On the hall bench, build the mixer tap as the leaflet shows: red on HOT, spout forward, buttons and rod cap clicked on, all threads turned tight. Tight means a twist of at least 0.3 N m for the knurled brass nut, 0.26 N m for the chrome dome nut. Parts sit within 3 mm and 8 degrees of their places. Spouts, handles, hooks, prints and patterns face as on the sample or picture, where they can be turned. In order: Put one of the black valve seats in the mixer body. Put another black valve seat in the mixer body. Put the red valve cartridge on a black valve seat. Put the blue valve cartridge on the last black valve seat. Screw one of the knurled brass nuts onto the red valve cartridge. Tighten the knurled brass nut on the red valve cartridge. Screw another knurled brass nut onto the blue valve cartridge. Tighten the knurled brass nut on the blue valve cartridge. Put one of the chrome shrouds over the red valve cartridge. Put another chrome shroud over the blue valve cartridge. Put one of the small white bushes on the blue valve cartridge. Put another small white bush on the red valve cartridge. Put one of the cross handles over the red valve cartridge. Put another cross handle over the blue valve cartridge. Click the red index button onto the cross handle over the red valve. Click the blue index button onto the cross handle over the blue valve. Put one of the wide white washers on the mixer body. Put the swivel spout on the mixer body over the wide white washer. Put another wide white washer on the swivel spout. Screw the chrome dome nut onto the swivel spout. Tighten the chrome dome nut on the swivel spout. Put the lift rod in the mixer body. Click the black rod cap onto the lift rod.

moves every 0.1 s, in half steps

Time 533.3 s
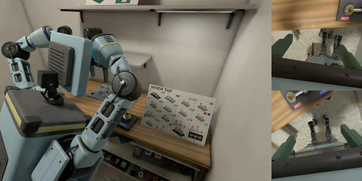C530 R450578413500600500575500434110e492560359 L392580467501600500575499434110e322552448

hold
R508508491500504500500
R517518477500510500500
R531534456500520500500
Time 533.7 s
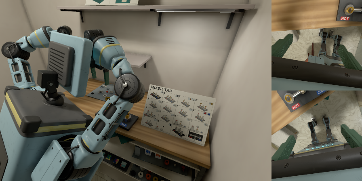C530 R452580409500600500572500430110e495561357 L392580467501600500575499434110e322552448

R545548436500528500500
R554556425500532500500e566526417
R556560421500534500500e561528409
R553560421500534500500e555534408
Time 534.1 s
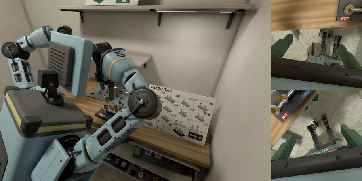C530 R462591395501600501555500417110e508566340 L392580467501600500575499434110e322552448

R554560422499534501500e549542408
R554558422499534501500e542546406
R556558421499534501500e541560413
R556558421500534500500e536570414
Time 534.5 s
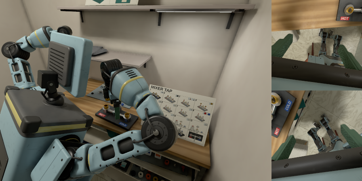C530 R476606376500600500529500404110e518577320 L392580467501600500575499434110e322552448

R556560421499534499500e525568408
R554560422499534499500e513564400
R553558424499534501500e502564400
R546550435499528501500
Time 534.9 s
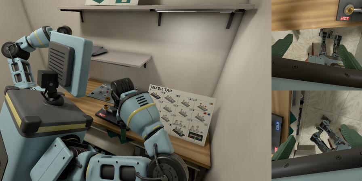C530 R487618360500600500504500400110e521592299 L392580467501600500575499434110e322552448

R534538451500520500500
R519522473499512499500
R508508491499506499500
R501500499
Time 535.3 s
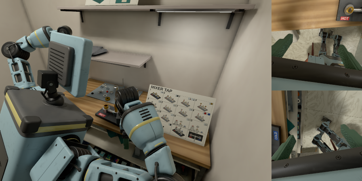C530 R491623355500600500496500400110e520598290 L392580467501600500575499434110e322552448

hold
hold
hold
L496500501500496500500
L490500506501492499500
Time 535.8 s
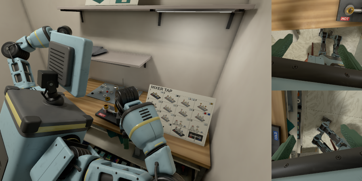C530 R491622355500600500496500400110e520598290 L391580467501600500576499435110e322552448

L482500510500488497500
L475500511500482497500
L469500514500478497500
L464500516500474494500
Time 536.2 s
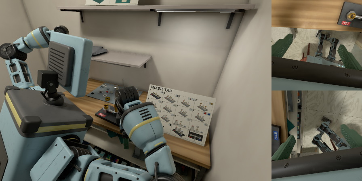C530 R491622355500600500496500400110e520598290 L386580470503600501585498447110e317554447

L456502517500468494500e461514486
L451506520498464494500e457516485
L448508520498460494500
L444512521496458493500
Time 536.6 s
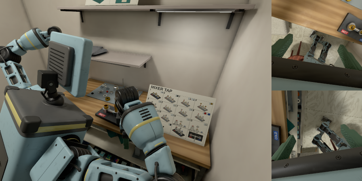C530 R491622355500600500496500400110e520598290 L375582474508600501596493472110e308558445

L441516521495454491500
L441522521492452491500e448540490
L442528519492452491500e450542491
L445534517489452491500e451550496
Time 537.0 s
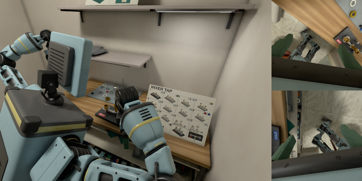C530 R491622355500600500496500400110e520598290 L363587478515599499599485508110e297566443

L450540515486450491500
L454546514484450491500
L462548512482452492500
L471552510481454493500e468566512
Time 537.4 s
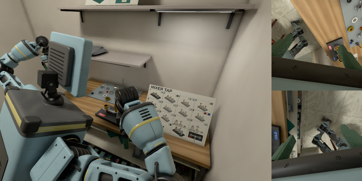C530 R491622355500600500496500400110e520598290 L354596481523597494590482541110e287579444

L481556509479456495500e475570520
L493560507478458496500e483570523
L503558503477460499500e490568525
L511556501479464500500e498568531
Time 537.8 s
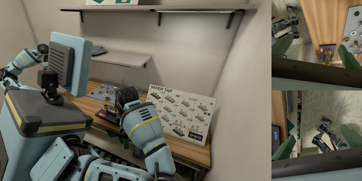C530 R491622355500600500496500400110e520598290 L353610482530594485569489572110e283595448

L523554499477466501500e506560534
L531550496479468503500e515554538
L539546492481472506500e520552541
L545540490484474509500e530544546
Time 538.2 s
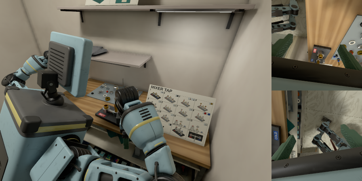C530 R491622355500600500496500400110e520598290 L360620481531593478551503586110e286607456

L549534489485476510500e533536546
L550530485488478513500
L552524483491478514500
Re499500501 L551520482495480515500e543514539
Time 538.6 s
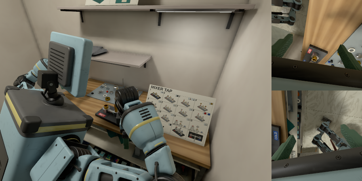C530 R491622355500600500496500400110e520598290 L371626478525593475536515592110e294614466

L548516482498480515500e543504537
R500500500e499498499 L549512480502480517500e545494535
L547510480502482517500e546492534
Re499498499 L539506481505482514500e542486527
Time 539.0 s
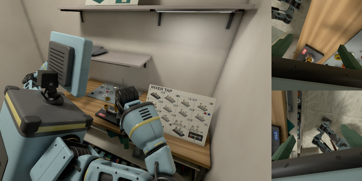C530 R491622355500600500496500400110e520598290 L381629473517596479520517596110e304614474

L535506482508482515500e538482522
L529502482509484513500e539480519
L526500485509484513500e537478518
L523502487509486513500e532476515
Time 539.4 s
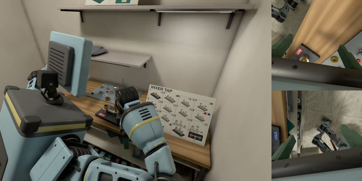C530 R491622355500600500496500400110e520598290 L387629470508599488506512599110e312610478

L519500488509486510500e528474510
L515498490511488509500e524478508
L512498492509488508500e519482507
L510500494508490506500e518484505
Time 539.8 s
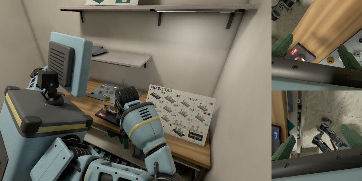C530 R491622355500600500496500400110e520598290 L390629468502600495496505600110e318605480

L509500495507492505500e514486504
L507500496505494503500e510486502
L504498499504496502500e506490500
L501498499504498502500e503492500
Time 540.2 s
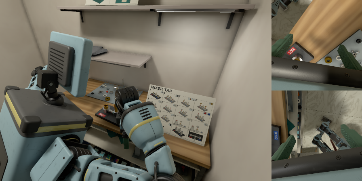C530 R491622355500600500496500400110e520598290 L392629467500600500492500600110e320602481

hold
hold
hold
E507507
E528529
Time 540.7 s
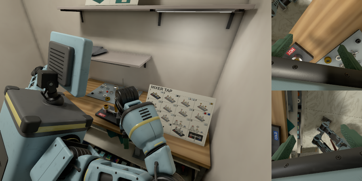C530 R491622355500600500496500400110e520598290 L392629467500600500492500600110e320601481

E556558
E578579
E580581
E560561
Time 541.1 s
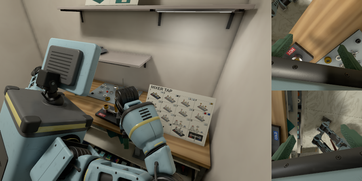C530 R491622355500600500496500400110e520598290 L392629467500600500492500600110e320601481

hold
hold
hold
hold
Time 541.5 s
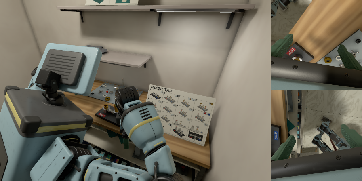C530 R491622355500600500496500400110e520598290 L392629467500600500492500600110e320601481

hold
hold
L501510516500500500480
L504518535
L503530558
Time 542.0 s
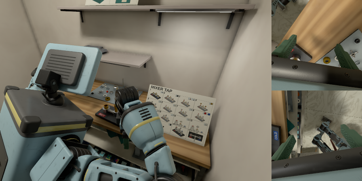C530 R491622355500600500496500400110e520598290 L392631471500600500492500600090e320602481

L503540575
L502546584500498500500
L502548586
L502550586
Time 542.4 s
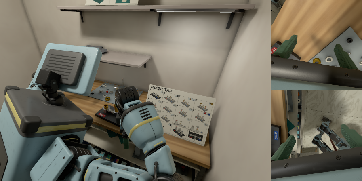C530 R491622355500600500496500400110e520598290 L393639485500600500492500600090e319608481

L502552586
L504554583
L503554577
L503544558e508508506
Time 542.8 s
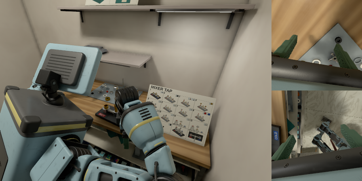C530 R491622355500600500496500400110e520598290 L393652505500600499492501600090e321612482

L501530540e505502502
L501514521
hold
hold
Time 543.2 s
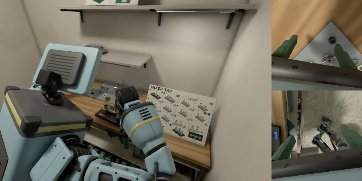C530 R491622355500600500496500400110e520598290 L393656511500600500492500600090e322612483

L502500499
hold
hold
L501504515500502500460
L502510529500502500460
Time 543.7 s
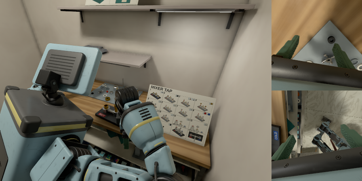C530 R491622355500600500496500400110e520598290 L393656513500600500492500600075e322612483

L506518547499500498460
L508524559499500498469
L505524551500500500500
L504518535
